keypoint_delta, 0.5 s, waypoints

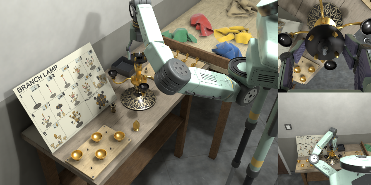R 14 742 1133, -1 100 0, 100 1 1, 75. Base. Camera 981, 1 64 77, 100 -2 0

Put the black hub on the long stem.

R501528500511500500488500500 B500500500
